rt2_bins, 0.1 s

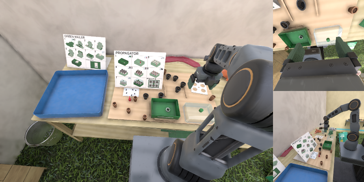R 406 -136 198, 0 0 -100, 0 -100 0, 94. Base. Camera 13 171 664, 59 3 -81, 6 -100 0

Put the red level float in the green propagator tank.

0 128 128 121 128 128 128 0 128 128 128
